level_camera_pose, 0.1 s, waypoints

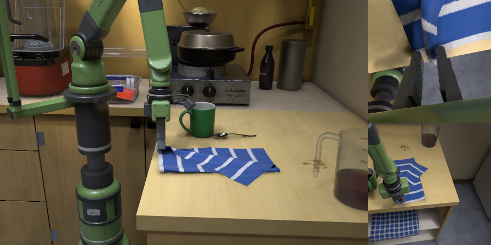R -59 399 868, 1 99 -14, 8 -14 -99, 20. Camera 1234, 0 35 94, 100 -1 0
R485600467501599486508486401020

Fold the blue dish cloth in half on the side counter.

R486597466501599486507486401020
